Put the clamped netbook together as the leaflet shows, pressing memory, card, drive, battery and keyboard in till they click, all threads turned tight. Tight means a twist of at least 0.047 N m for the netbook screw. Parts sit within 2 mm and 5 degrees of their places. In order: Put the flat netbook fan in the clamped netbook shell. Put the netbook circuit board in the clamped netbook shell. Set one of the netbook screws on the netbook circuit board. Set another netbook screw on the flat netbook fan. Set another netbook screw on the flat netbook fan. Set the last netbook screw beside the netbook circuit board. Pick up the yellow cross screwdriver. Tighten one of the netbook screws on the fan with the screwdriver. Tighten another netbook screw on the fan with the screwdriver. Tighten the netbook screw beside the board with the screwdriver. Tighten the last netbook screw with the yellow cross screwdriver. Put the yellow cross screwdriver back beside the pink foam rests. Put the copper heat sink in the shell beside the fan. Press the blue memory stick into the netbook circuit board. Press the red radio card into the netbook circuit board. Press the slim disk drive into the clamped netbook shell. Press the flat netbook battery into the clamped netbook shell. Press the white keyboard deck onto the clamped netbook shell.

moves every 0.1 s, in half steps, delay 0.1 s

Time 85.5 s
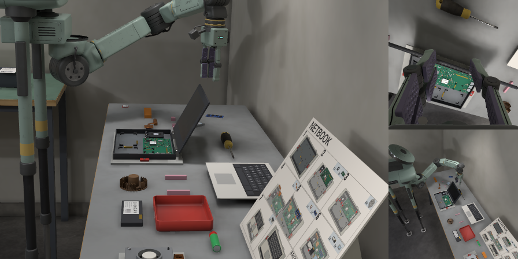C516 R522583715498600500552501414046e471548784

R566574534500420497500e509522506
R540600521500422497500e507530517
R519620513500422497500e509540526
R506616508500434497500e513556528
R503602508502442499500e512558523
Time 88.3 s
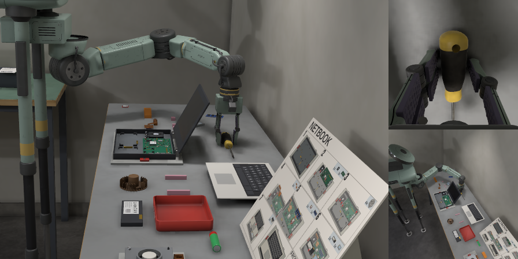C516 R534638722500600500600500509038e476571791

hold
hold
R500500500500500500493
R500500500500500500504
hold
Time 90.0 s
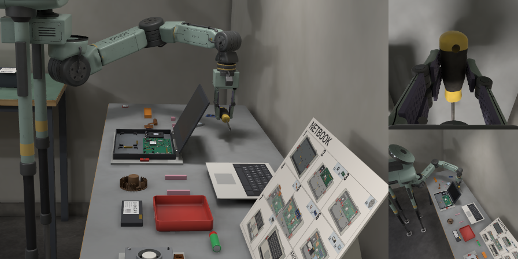C516 R532622745500600500600500509032e466562803

R465496623e427500570
R455496616e422500566
R448496616e415500563
R444498611e412500556
R443498612
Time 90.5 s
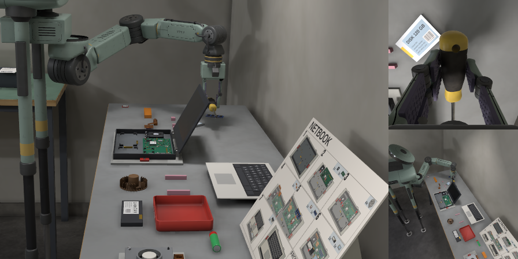C516 R520621777500600500600500509032e445563822

R442496611
R440496612e409506538
R440496612e411504530
R440496612e416506523
R442496611e418510519
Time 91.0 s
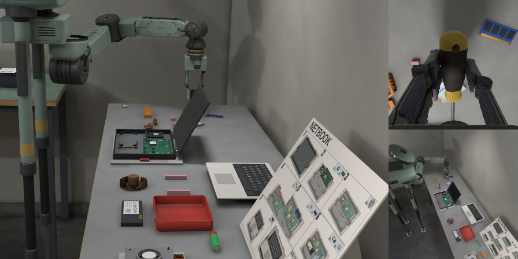C516 R505620807500600500600500509032e421564833

R442496611e426508514
R440496615e428508510
R442496611e433508506
R446496603e444510504
R450498595e454508501
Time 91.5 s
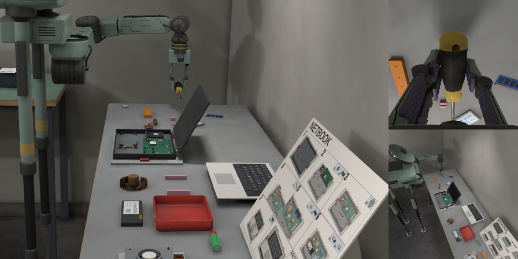C516 R489619837500600500600500509032e400567837

R460498575e467502499
R473498551
R486498525
hold
hold
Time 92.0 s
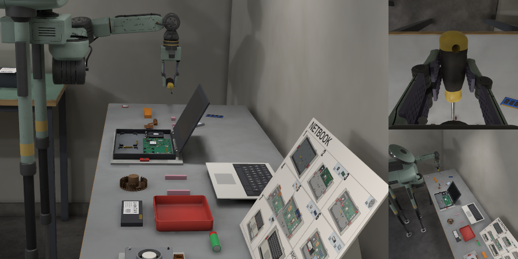C516 R481619851500600500600500509032e392568837

hold
hold
hold
B499496500
B498489500
B496480501
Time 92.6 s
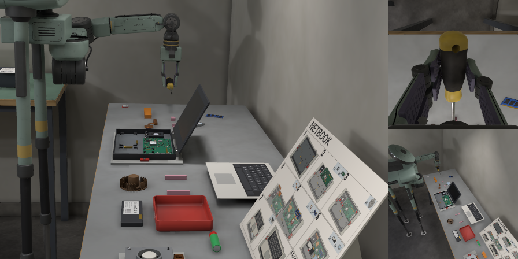C516 R481619850500600500600500509032e392568837

B494473501
B492468501
B492464501
B492462501
B492461501
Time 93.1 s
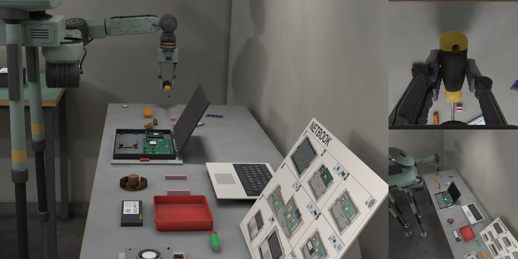C516 R478619834500600500600500509032e390568822

B492462501
B492465501
B493470501
B495477500
B497484500
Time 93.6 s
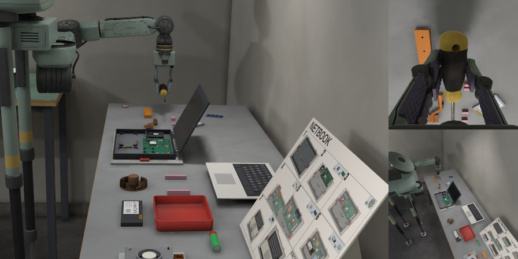C516 R476618816500600500600500510032e387568803

B498492500
hold
hold
hold
hold
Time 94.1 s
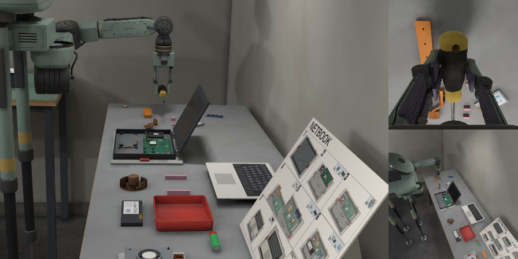C516 R475619813500600500600500510032e387568798

hold
hold
R481500511
R457502523
R437504535
R426504541e437506491
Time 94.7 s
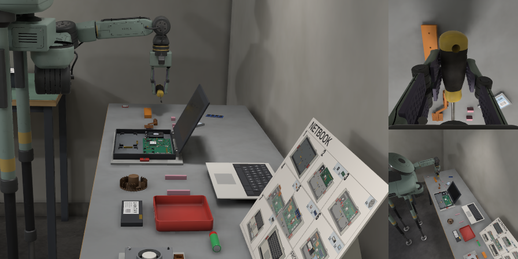C516 R471619815500600500600500510032e383569798

R423504543e437504488
R429504538e447504488
R443504531e457502489
R459502522e473502493
R479500512
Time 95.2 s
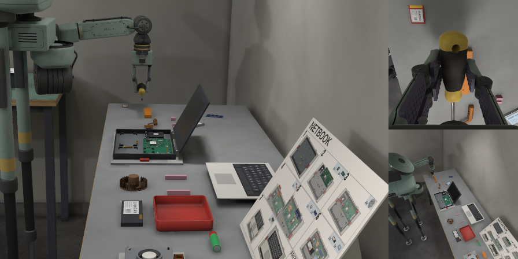C516 R453620825500600500600500510032e368570795

R492500506
hold
hold
R502484506503500500500
R504470516508500501500
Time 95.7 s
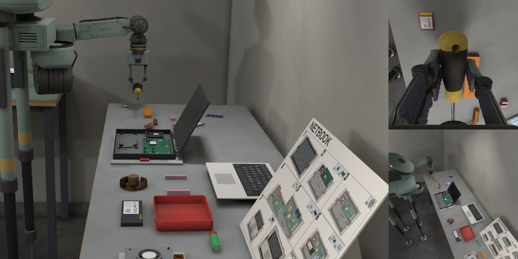C516 R450620827500600500600500510032e366571795

R511464539518500502500
R514466561528500502500
R518460583537500503500e528464497
R520454594542500504500e531460495
R520456586542500504500e526468496
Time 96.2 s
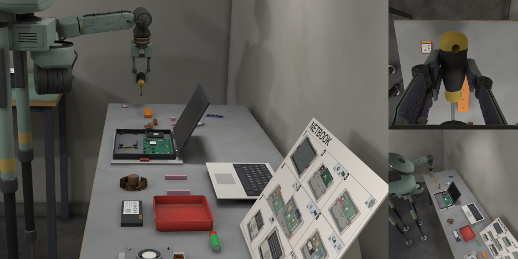C516 R453611840498598519600500510032e371564795

R518466573537500503500e520478498
R513488552531500502500e509490499
R508506536528500502500e502498499
R504526519526500501500e492504499
R502538506520500500500e488508501
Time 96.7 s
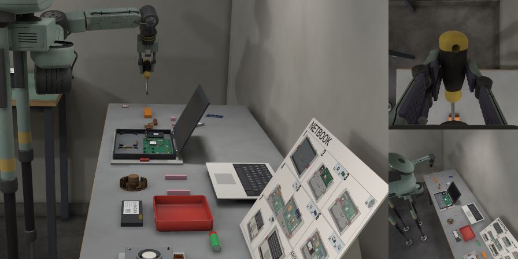C516 R457606857495587549599500510032e376560794

R501544494511500502500
R501542487
R503532483
R500520483
R501508487
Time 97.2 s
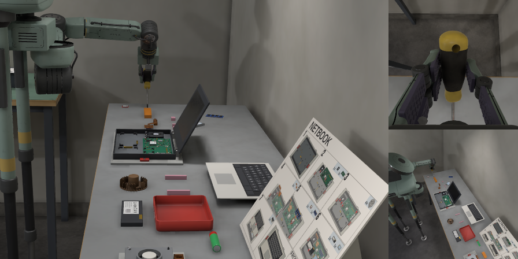C516 R457616856494582557599500510032e374563795

R500500493497500500500
R501494492493502497500
R502488489489502498500
R503484483487500499500
R503480480484500499500
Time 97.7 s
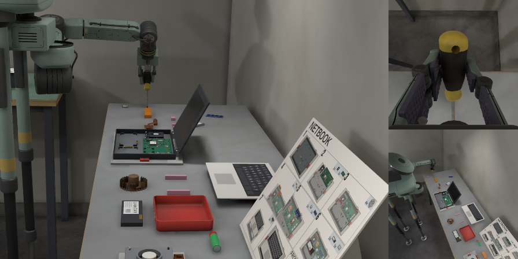C516 R457616853495583555600500509032e373563795

R504476475480500497500e505488497
R503474473479500498500
R504472468479500498500
R502476464476500497500
R504476460474500499500
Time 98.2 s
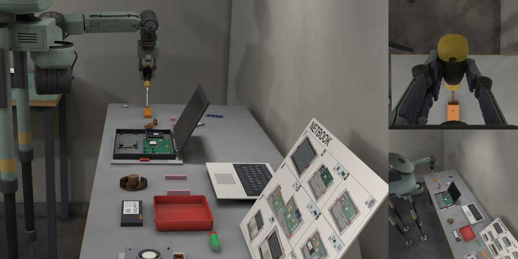C516 R458609847496591541600500510032e374561794

R505478459474500499500
R504484458474500499500
R504488458474500499500e506498501
R502492459474500499500
R504496460477500499500
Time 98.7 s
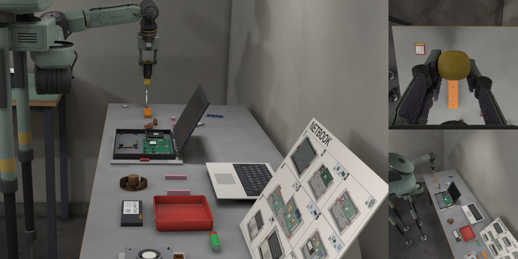C516 R459604836498598521600500510031e376560795

R504500465479500498500
R504502468482500498500
R505504472483498497500
R504506478486498498500
R502508486489500498500
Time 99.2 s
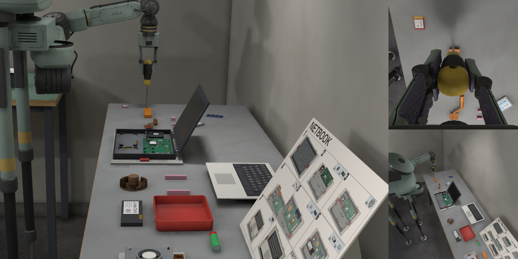C516 R460602827499600505600501510032e377561795

R501508492
hold
hold
hold
R500508500497500500490
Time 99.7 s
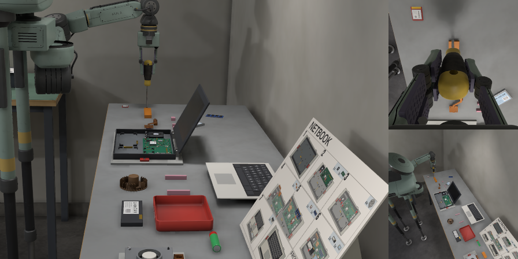C516 R460602825499600500600500510031e378562796

hold
hold
hold
hold
hold
R501478502e503484493
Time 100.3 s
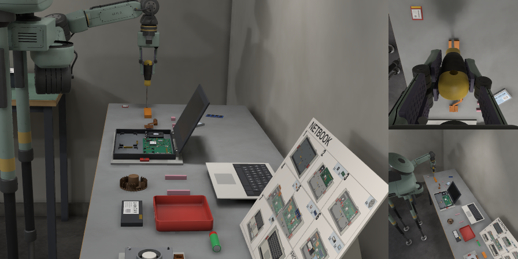C516 R460602825500600500600500509031e378562796

R502446499
R502424482500496500500
R501428457500494500500
R504456426500492500500
R507482399500488500500
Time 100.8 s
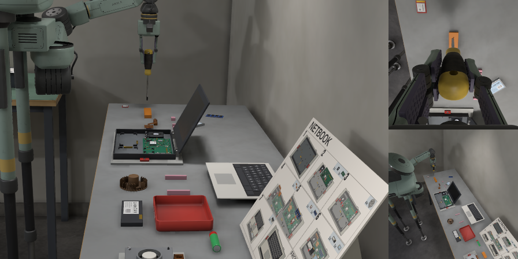C516 R460589821500600499599500512031e379556793

R510496380500486500500e485496496
R510500370500484500500e494498499
R510502367498484501500e504496499
R510500367497484500500e516496501
R511500364497484500500e527496503
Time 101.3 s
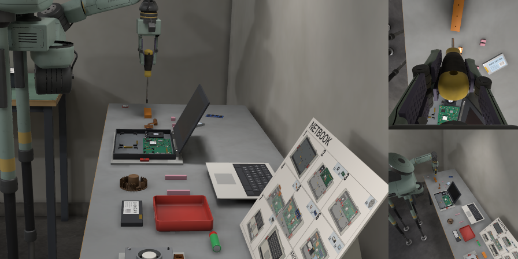C516 R463586790500600501597500524031e377553792

R511500364498484501500e538496505
R510502367498484501500e552496504
R509502365497484500500e565498505
R510500373497486500500e576504507
R509500385497488500500e583504502
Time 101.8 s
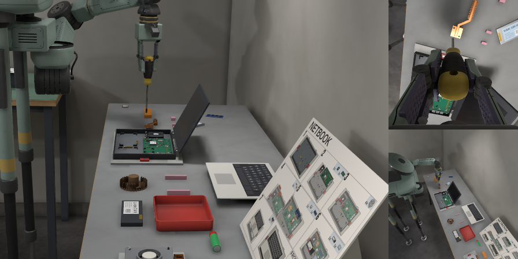C516 R465587754500600500593500538031e388552793

R507504411498490501500e565494495
R505510432498490501500e553498494
R503522456499492498500e535506497
R504530478499494498500e514510502
R501522492e504506502
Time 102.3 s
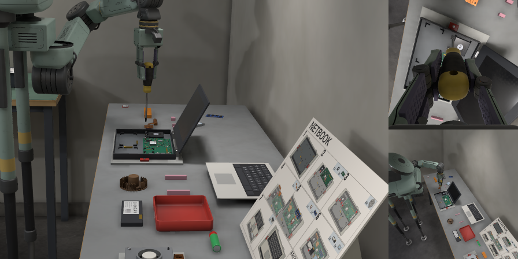C516 R467589732500600500589500546031e404551792

Re501504502
hold
hold
hold
R501514502
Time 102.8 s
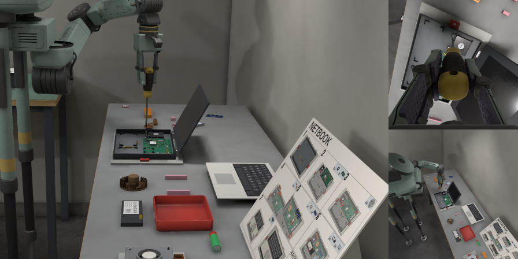C516 R467592731500600500588500548031e404552792

R501528504
R500524503
R501510502
R500506500
R500508500
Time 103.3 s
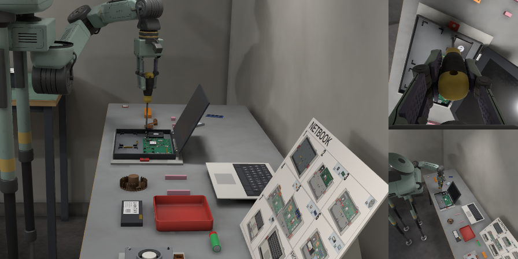C516 R467596732500600500588500548031e404554793

hold
hold
hold
R501506502500508500500
R499506498502546499500e507508503
R498506497502588499500e513518505
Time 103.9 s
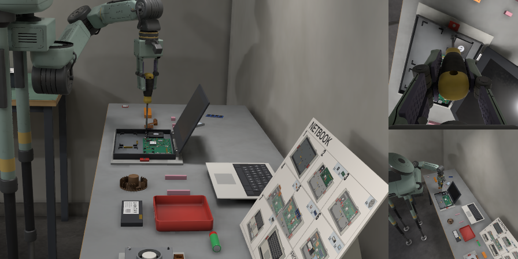C516 R467597732500600499589500546031e404555794

R500506500500608500500e521534509
R498506501500612500500e517530507
R498506501500614500500e505512504
R497506500502616499500e500502500
R498506501500616500500e503506500
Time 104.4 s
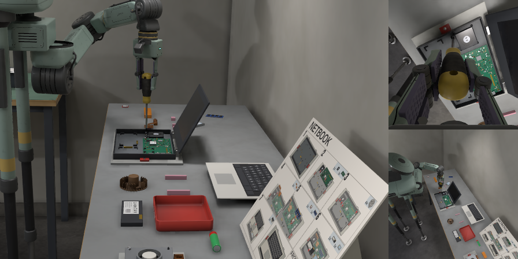C516 R466597731500600499590500457031e407560795

R500506503500614500500e499500498
R500506503500614500500e496496498
R497506500502614499500e497498500
R498506501502616499500e500502500
R500506503500614500500e501506502
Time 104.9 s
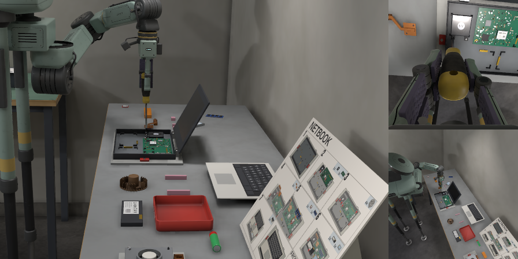C516 R466597732500600500507500400031e407560795

R500506503500616500500e500504500
R502506503500616500500e497498500
R502506503500618500500e496496498
R502506503500614500500e497500500
R500506500502614499500e501506502
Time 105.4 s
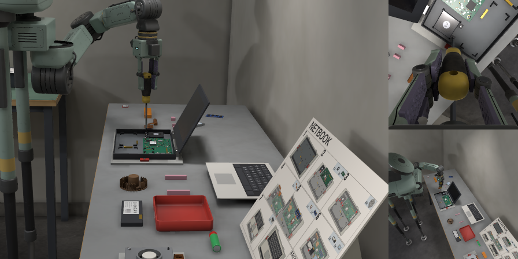C516 R466597732500600499417499444031e406560795

R500506500502614499500e500500500
R503506500500616500500e498498501
R501506502500614500500e497498500
R503506500500614500500e500500500
R503506500500614500500e506506501
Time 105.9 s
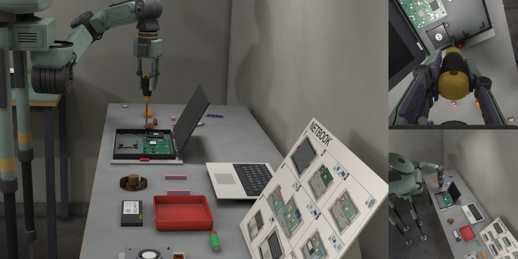C516 R466597732500600500410500544031e406560795

R503506500500614500500e510510500
R503506500500614500500e503504500
R502506499500616500500e502500499
R502504499500616500500e510512503
R502504499500616500500e522530506
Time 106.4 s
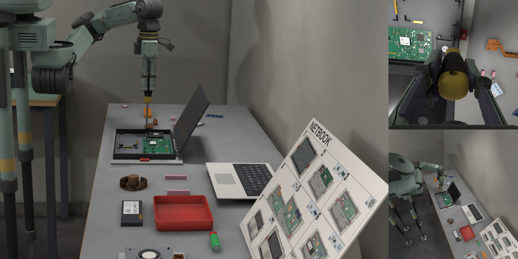C516 R467597732500600499492501600031e407560795

R502504499500606500500e517520503
R499506498502568499500
R499504498502526499500
hold
hold
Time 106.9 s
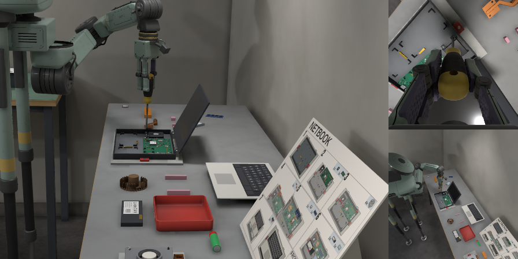C516 R467597732500600500560500580031e410565796

R500496500
R501492502500494500500e495488496
R500492503500458500500e480466492
R498496501500416500500e466448487
R498498501500396500500e456436483
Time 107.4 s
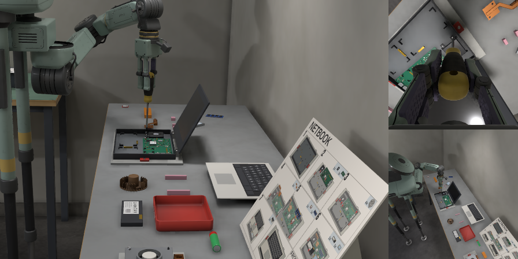C516 R467596732500600500550500587031e409562795

R500500503500394500500e467454484
R500500503500394500500e483478493
R500500500500394500500e493492497
R498500501500392500500e498502501
R498498501500392500500e498504501
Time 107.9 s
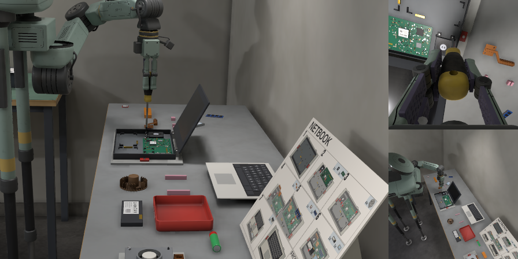C516 R467596732500600500457500590031e402552792

R498498501500392500500e496498501
R497500500500394500500e494494499
R497500500500394500500e498500501
R497500500500392500500e500502500
R498500497500392500500e505510504
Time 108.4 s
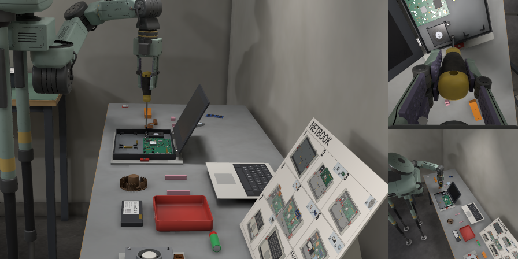C516 R466596732500600500401500514031e401552793

R498500497500394500500e503504500
R499500498500394500500e500500500
R499498498500394500500e502498499
R500498500498394501500e504502499
R500500500498394501500e499496498
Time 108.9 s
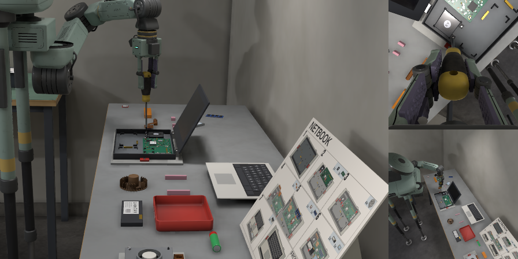C516 R466596732500600500434500425031e401552793

R500500497500394500500e498492497
R500500497500394500500e503498498
R500500497500396500500e507508503
R502500499500392500500e508508501
R502500499500392500500e503498498
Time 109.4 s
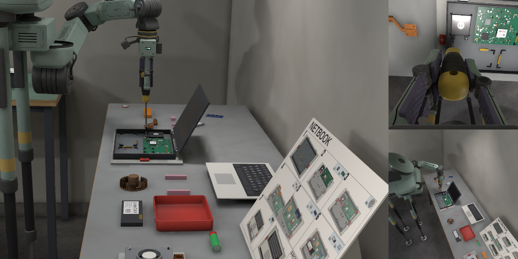C516 R466596731500600500524500403031e402552793

R502500499500400500500e502498499
R502502499500436500500
R502508499
R500508500500496500500
R500506500500506500500
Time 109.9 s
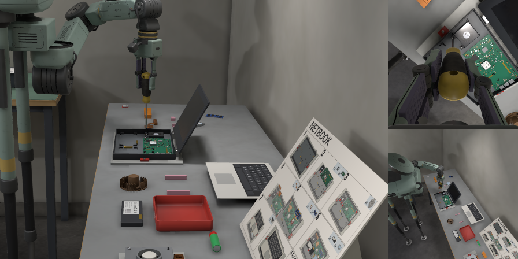C516 R466597731500600500580500440031e402552792

R501504502500544500500e513526511
R498504501500584500500e523542515
R498504501500602500500e523544515
R498504501500608500500e514530510
R500504503500608500500e502510503
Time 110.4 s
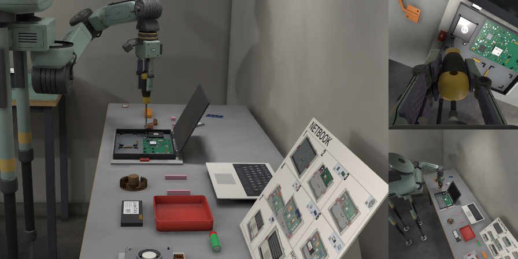C516 R466597731500600500542500409031e406558795

R500504503500608500500e494500502
R500504503500608500500e497502502
R500504503500608500500e501506502
R500504503500608500500e496500501
R501504502500610500500e497498500
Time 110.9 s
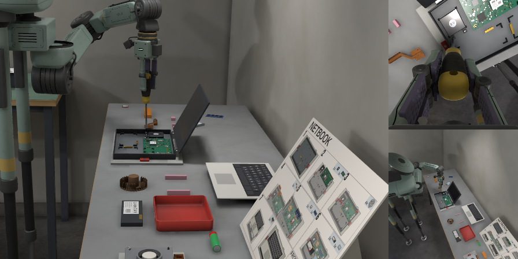C516 R466597732500600500448500414031e406560795

R501504502500608500500e498502501
R501504502500610500500e501506502
R501504502500610500500e502508503
R501504502500608500500e504508502
R501504502500610500500e502508503
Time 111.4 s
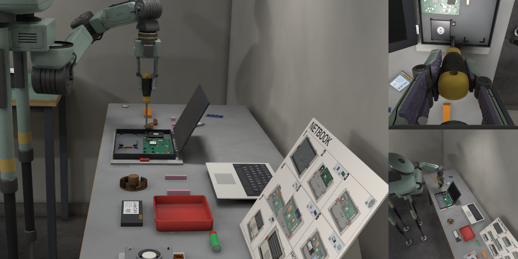C516 R466597732500600500400500496031e406560795

R501504502500608500500e498500501
R503504500500608500500e497494500
R503504500500608500500e498500501
R503504500500608500500e501504502
R500504497502608499500e497496500
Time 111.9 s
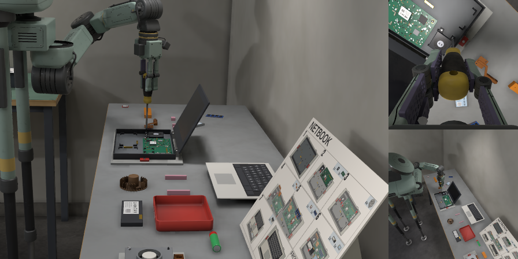C516 R467597732500600499441500581031e407560795

R500504497502608499500e499494498
R502504499500610500500e507508503
R500504500500606500500e525536507
R502504499500600500500e534552510
R500504500500566500500
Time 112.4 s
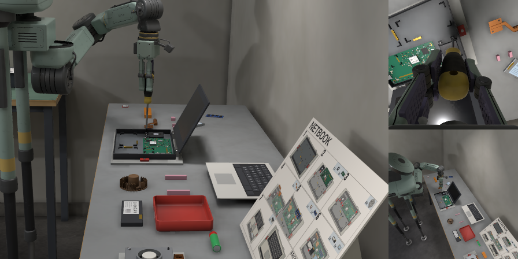C516 R467597732500600500534500594031e409563796

R500504500500524500500
hold
hold
R501498502
R501492502500494500500
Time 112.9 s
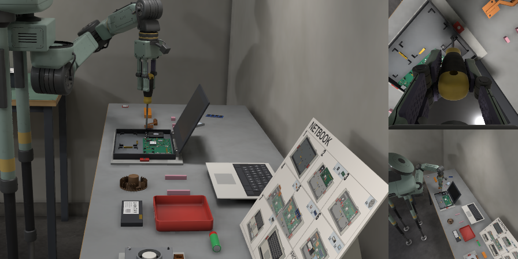C516 R467597732500600500560500580031e412568796

R500492503500458500500e481468494
R497496500502418499500e464446491
R500498503500396500500e455436485
R501500502500396500500
R500500503500394500500
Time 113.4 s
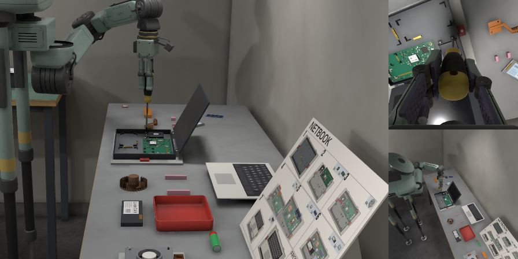C516 R467596732500600500513500599031e406558795

R498498501500394500500e480476492
R498498501500394500500e493496500
R498500501500396500500e500504503
R496500501500396500500e498504501
R497500500500392500500e494498499
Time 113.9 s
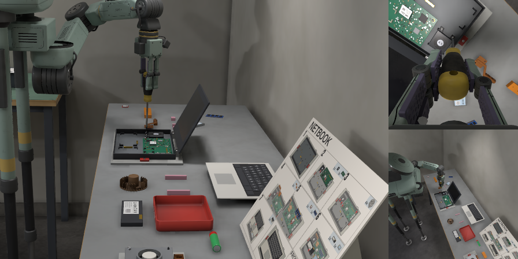C516 R467596732500600500426500567031e402552793

R497500500500394500500e496494498
R497500500500392500500e500500500
R499500498500394500500e501502502
R499500498500394500500e507508503
R499498498500392500500e503502500
